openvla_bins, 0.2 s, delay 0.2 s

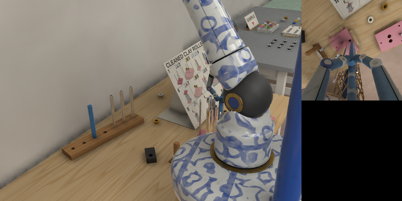R 255 -10 1217, 4 88 48, 99 1 -11, 9, tips 0 -12 146, 11 6 146, -11 7 147. Base. Camera 785, -5 -87 -48

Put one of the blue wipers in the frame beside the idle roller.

125 129 129 128 130 129 0 128 128 128 128 128 128 128 128 128 128 128 128
